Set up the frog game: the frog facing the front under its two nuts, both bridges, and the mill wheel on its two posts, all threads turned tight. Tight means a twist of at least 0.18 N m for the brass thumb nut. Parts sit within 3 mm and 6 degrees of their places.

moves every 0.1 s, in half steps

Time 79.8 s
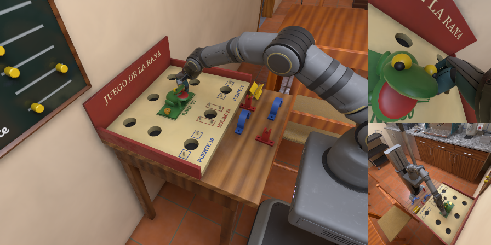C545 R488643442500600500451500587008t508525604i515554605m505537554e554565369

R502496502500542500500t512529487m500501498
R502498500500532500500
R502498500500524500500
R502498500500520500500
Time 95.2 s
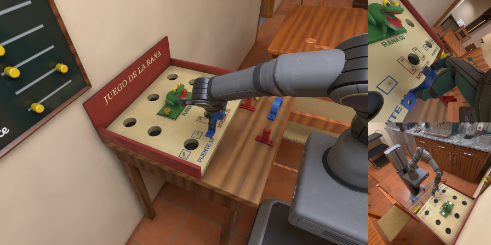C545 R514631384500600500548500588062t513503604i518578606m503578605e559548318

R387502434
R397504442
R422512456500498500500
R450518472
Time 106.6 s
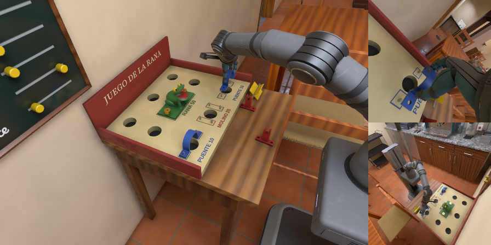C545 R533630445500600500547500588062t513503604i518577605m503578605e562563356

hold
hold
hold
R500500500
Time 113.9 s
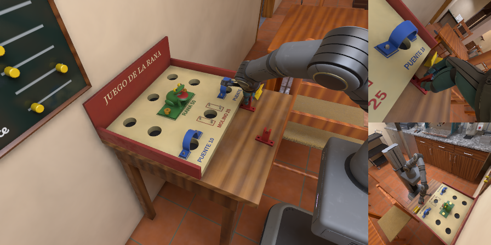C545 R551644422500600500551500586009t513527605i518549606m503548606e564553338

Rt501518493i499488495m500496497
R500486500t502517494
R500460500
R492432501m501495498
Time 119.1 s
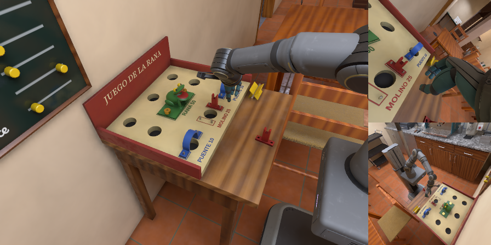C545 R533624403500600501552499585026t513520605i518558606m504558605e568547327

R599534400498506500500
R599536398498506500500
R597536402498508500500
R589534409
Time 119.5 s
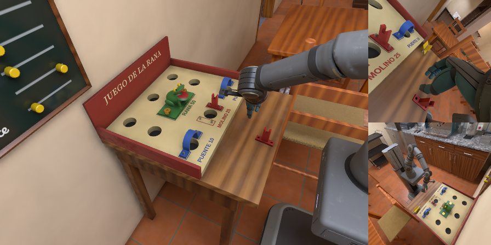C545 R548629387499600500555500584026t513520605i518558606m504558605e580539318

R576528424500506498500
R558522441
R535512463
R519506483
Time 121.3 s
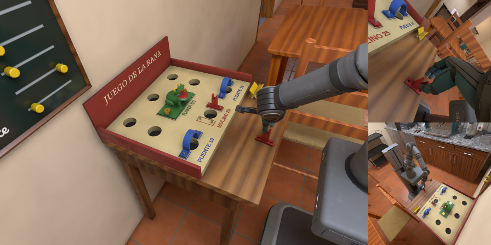C545 R557637378500600500557500582024t513521605i518557606m504558605e585537314

R500544500
R500536500
R500524502
R500512502
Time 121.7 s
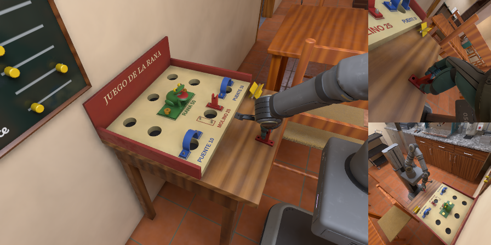C545 R557643378500600500557500582024t513521605i518557606m504557605e580541313

hold
hold
hold
Rt500505500i500493500m500495500
hold
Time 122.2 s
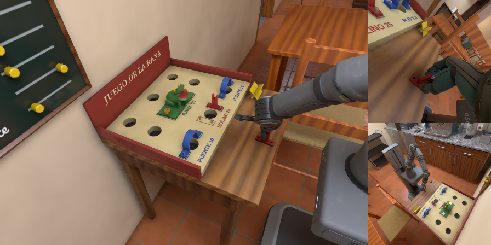C545 R557644378500600500557500582019t513523605i518554606m504555605e579541313

Rt500505500i500493500m500495500
Rt500505500i500493499m500495500
Rt500504500i500493499m500495500
Ri500499500m500495500
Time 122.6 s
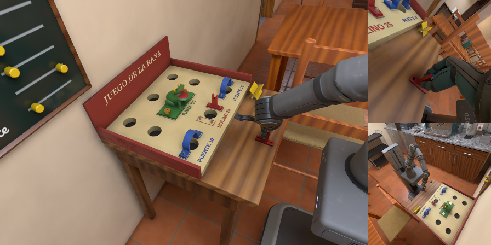C545 R557644378500600500557500582010t513527605i518548606m504549606e579541313

Rt500500499m500494500
Rt500507498i499494498m500498499
Rt501514496i499490497m500497498
Rt502519494i499488496m500496497
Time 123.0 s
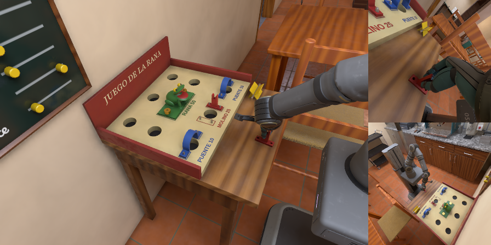C545 R557644378500600500557500582008t513528605i518547606m503548606e579541313

R496488504i499489495
R486468507500498500500t502518494i499488495m500494497
R463454519500496500500
R428450534500494500500
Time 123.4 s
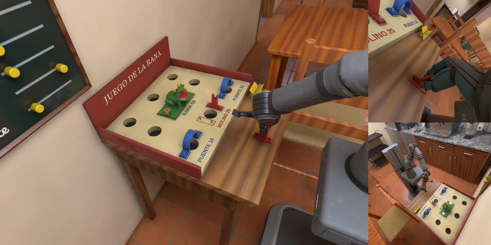C545 R554639379500600500556500583007t513528605i518547606m503548605e581540314

R399452548500494500500
R380458555500492500500
R374460558500492500500
R372462560500490502500
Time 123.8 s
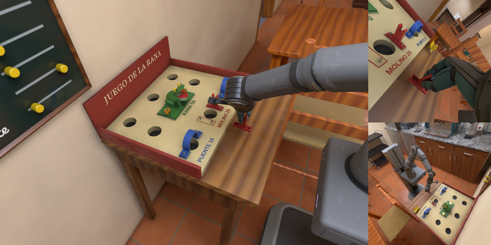C545 R536633388500600500553500585007t513528605i518547606m503548605e574544317

R370462560500490502500
R370462560500490502500
R380470555500492502500
R395488548500492502500
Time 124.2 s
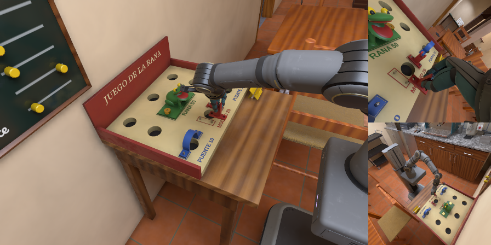C545 R516627397500600500549500587007t513528605i518547606m503548605e564552325

R422510536
R452528524
R475532512
R490522507
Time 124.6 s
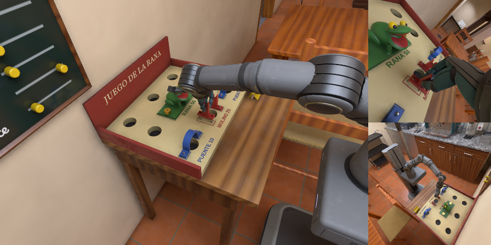C545 R508631401500600500547500588007t513528605i518547606m503548605e558560331

hold
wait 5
R502498500
hold
hold
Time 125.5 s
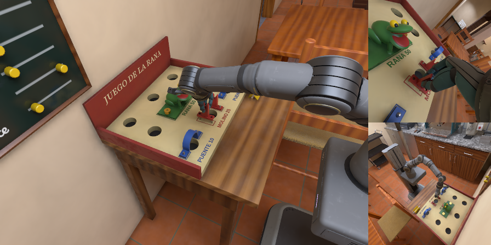C545 R508632401499600500547500588007t513528605i518547606m503548605e557561331

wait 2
R502500502t501517494
R502502504
R502506504
R502510504
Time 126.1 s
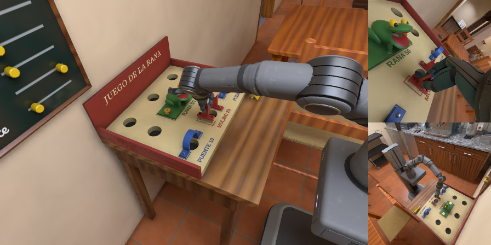C545 R508632401499600500547500588007t512528605i518547606m503548605e557561331

R502512502
R502512502
R502512502
R502512502
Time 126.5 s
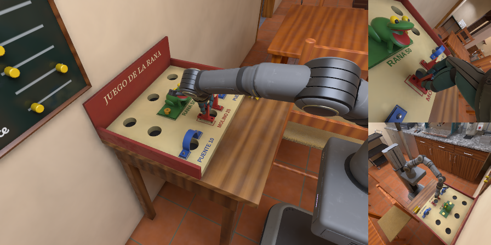C545 R508635401499600500547500588007t512528605i518547606m503548605e557562331

R500514500
R500514500
R500512500
R500510502
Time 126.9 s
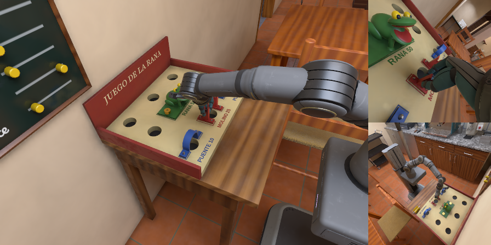C545 R508637401500600500547500588007t512528605i518547606m503548605e556563331

R502508502
hold
hold
hold
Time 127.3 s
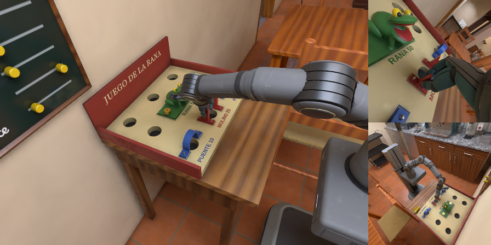C545 R508638401499600500547500588007t512528605i518548606m503548605e556563331

Rt501513496i499491497m501495498
R500498500t500504499i500497499m500498499
Rt500499500i500501500m500501500
R500494500t500499500i500501500m500501500
R502476502t500499500i500502500m500502500
R506452504500496500500t500498500i500502500m500502500
R515432513500488500500t500495500i500507500m500506500
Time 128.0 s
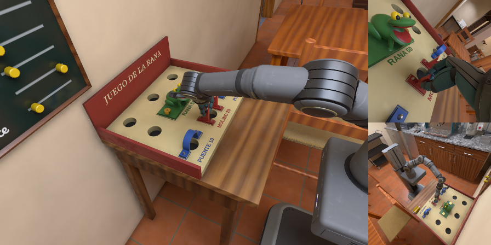C545 R508635401499600500547500588012t512525605i518550606m503551606e557562331

R528426522500478500500t500490499i500511499m500510499
R545436535500464500500t500487499i500515499m500513499
R562454547500452500500t500484500i500517500m500515500
R577476558500440500500t500489500i500512500m500512500
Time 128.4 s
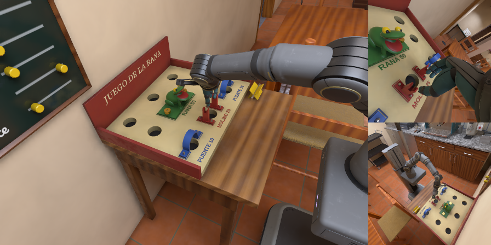C545 R514625406499600500532500595041t512512604i518566606m503565605e564552330

R585492564500434500500
R591502567500428500500
R593504569500426500500
R593506569500426500500
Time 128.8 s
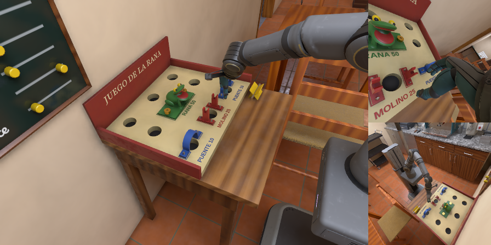C545 R528624416500600499495501600053t512506604i518572605m503572605e576541336

R591504567500426500500
R587502566500430500500
R583498562502434502500
R581498562502436502500e598492579
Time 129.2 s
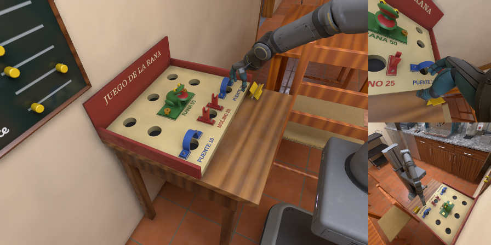C545 R541625426500600498458502591053t512506604i518572605m503572605e591536349

R581498564502436500500e594502575
R581498564502434500500e590514573
R581498564502434502500e586522574
R577498560502438504500
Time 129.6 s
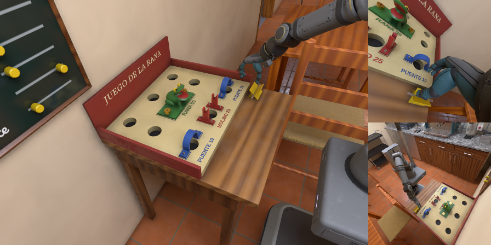C545 R554626435501600498429502571053t512506604i518572605m503572605e605537360

R564496551502448504500
R549498538502460502500
R530500524502476502500
hold
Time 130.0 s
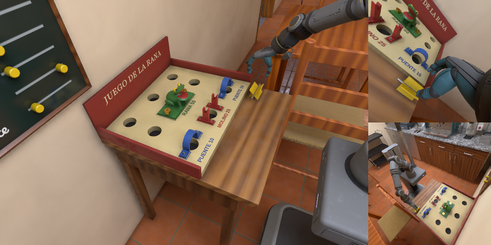C545 R563625442500600500414500552053t512506604i518572605m503572605e613541367

hold
R502500502500498500500
hold
hold
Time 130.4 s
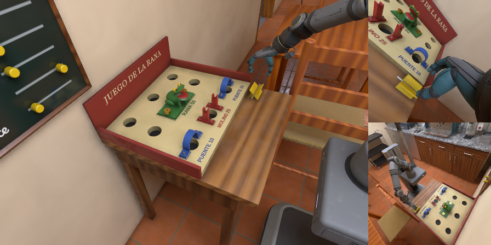C545 R564625442499600500413499550053t512506604i518572605m503572605e614541368

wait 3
R498500500
R496500498
hold
hold
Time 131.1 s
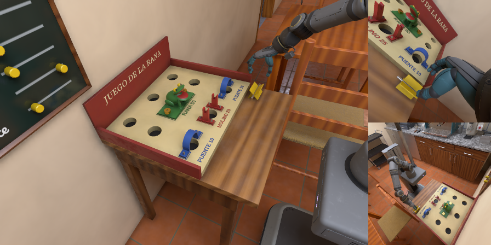C545 R563626442499600500413500550053t512506604i518572605m503572605e614541368

hold
hold
R500522502
R500546502500500498500
R500570502
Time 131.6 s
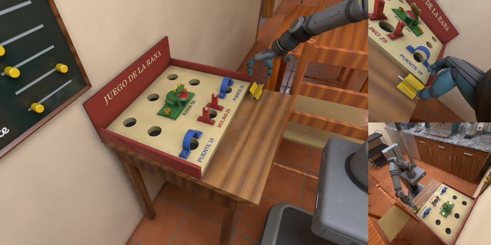C545 R564629442500600500413500550053t512506604i518572605m503572605e614542369

R500580500
R500574500
R500562500
R500550500
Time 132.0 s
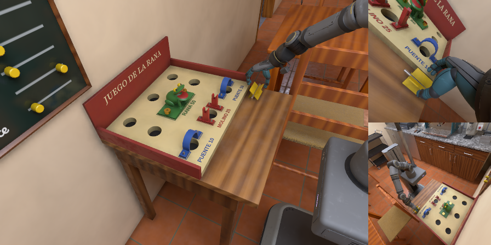C545 R564641442500600500413500550053t512506604i518572605m503572605e615547375

R500540500
R500526500
hold
hold
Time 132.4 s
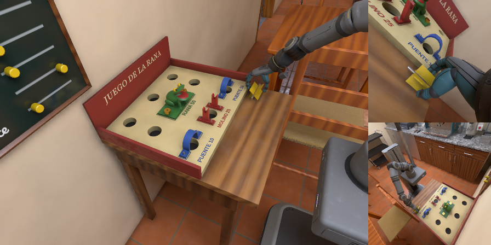C545 R564645442500600500413500550053t512506604i518572605m503572605e615549377

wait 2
Rt501506500i500495500m500495500
hold
Ri500495500m500495500
Rt500504500i500495500m500495500
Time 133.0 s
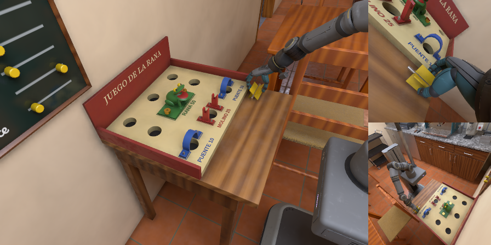C545 R564645442500600500413500550044t513511604i518568605m503567605e615549377

Rt500504500i500495500m500495500
Rt500504500i500495500m500495500
Rt500504500i500495500m500496500
Rt500504500i500495500m500496500
